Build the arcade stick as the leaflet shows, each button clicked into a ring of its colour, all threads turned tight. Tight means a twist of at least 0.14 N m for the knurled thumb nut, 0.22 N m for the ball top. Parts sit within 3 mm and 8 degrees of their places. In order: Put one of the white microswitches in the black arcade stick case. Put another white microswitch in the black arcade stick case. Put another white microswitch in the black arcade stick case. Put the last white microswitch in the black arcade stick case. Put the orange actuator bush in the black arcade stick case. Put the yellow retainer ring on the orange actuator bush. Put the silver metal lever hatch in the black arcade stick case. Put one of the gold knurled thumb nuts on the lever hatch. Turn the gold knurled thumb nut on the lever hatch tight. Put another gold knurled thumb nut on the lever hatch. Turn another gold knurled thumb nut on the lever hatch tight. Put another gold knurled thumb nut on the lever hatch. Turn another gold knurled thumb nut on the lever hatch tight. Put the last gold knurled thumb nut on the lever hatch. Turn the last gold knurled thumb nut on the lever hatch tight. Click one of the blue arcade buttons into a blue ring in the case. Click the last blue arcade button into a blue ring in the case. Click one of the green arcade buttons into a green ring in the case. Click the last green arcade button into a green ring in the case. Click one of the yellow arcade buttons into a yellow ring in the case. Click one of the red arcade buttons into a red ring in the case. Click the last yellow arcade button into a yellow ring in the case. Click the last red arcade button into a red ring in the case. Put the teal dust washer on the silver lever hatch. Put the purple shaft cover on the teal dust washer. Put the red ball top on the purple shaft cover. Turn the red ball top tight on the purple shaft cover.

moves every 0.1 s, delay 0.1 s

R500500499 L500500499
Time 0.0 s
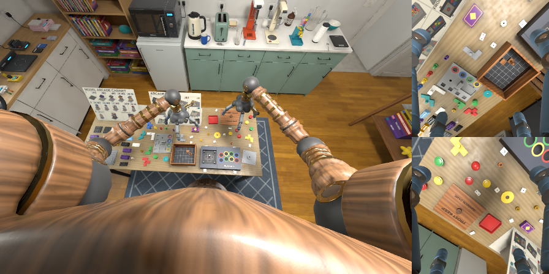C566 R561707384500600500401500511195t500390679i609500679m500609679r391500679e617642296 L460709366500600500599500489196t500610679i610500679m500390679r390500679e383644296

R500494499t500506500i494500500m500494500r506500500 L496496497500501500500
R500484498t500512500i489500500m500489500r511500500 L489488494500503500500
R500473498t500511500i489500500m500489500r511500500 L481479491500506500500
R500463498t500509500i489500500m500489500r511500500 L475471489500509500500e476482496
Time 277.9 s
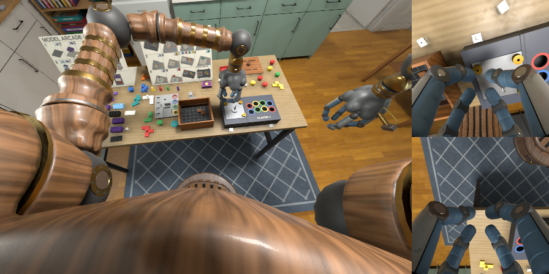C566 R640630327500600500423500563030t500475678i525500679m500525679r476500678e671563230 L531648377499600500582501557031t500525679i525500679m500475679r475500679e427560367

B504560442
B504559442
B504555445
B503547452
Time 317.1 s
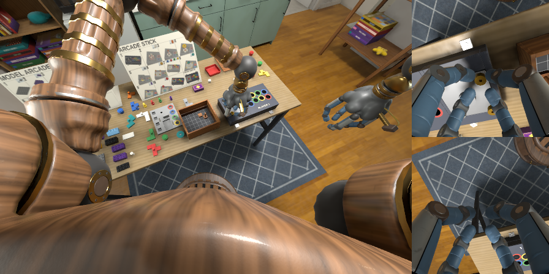C566 R641630326500600500423500563030t500475678i525500679m500525679r476500678e672562230 L538658360501600504451504413031t500525679i525500679m500475679r475500679e447535364

L499502501499453498500e510495498
L499502501499452497500
L500503501499452497500e511495498
L499505501499453498500
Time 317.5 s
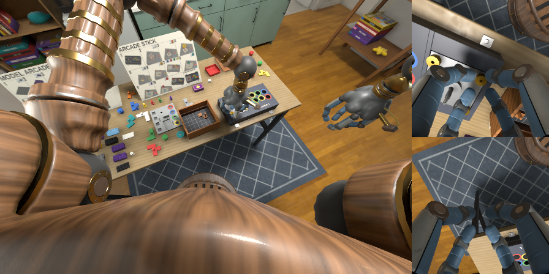C566 R641630326500600500423500563030t500475678i525500679m500525679r476500678e672562230 L539659361502600504521503402031t500525679i525500679m500475679r475500679e448533364

L499507501499459499500r501500500e514496498
L499509502500476499500t500495497i492500496m500508496r509500496
L499508502t500497500i497500500m500503500r503500500
L499506501500501500500t500492501i493500501m500508501r507500501
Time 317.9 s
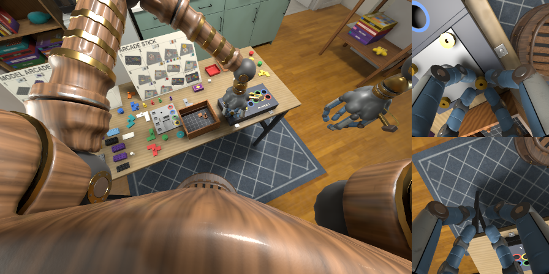C566 R641630327500600500423500563030t500475678i525500679m500525679r476500678e672563230 L539661361501600504557503418025t500523677i522500677m500478677r478500677e450533364

Lt500492502i493500502m500507502r496500502
L499501501500502500500t500495497i492500496m500508496r509500496
Lt500488491i481500487m500520486r522501486
Lt500481485i473500479m500529477r531500479
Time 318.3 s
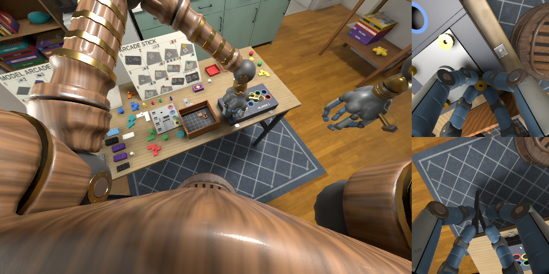C566 R641630327500600500423500563030t500475678i525500679m500525679r476500678e672563230 L538662361501600504555503417017t500519678i518500678m500482678r481500678e450534364

L499501501t500486490i481500487m499520486r521500487
L499500501500502500500t500486491
L499500501500507500500i481500487m499520487r521501487
L499500501500515500500t500485491i480500487r522501487
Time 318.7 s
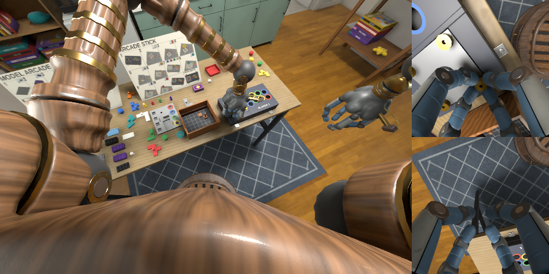C566 R641630326500600500423500563030t500475678i525500679m500525679r476500678e672562229 L538662361501600504551503414016t500519677i517500676m501483677r482500677e449534364

L499500501500530501500m499521486r523501486e504501500
L499500501501542501500t500483489i477501485m499524484r525500484e505501500
L499500501501546501500t500480487i474501482m499527481r528500481e505501500
L499500501501547502500i473501481m499528480r529500480
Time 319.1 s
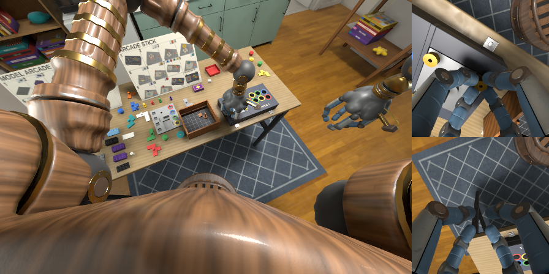C566 R641630326500600500423500563030t500475678i525500679m500525679r476500678e672563229 L539663360502600504498504400016t500518677i517500676m501483677r482499677e448536364

L499500501501547502500r529501481e506503500
L499500501501547502500
L499500501501546502500e505502500
L499500501500546502500e507498499
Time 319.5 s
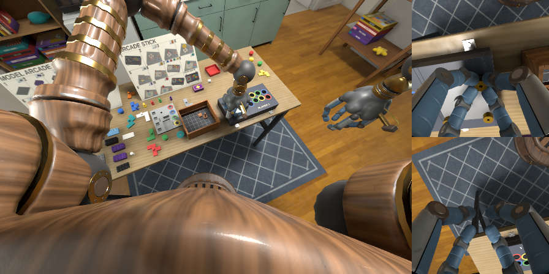C566 R641630326500600500423500563030t500475678i525500679m500525679r476500678e672562229 L539662360501600504433504426015t500518676i517502676m503483676r483498677e447538365

L499499501500547502500
L499499501501547502500i473498482m495527481r528504481e505501500
L499500502501547501500e506501500
L499500502501547502500i474496482m494527481
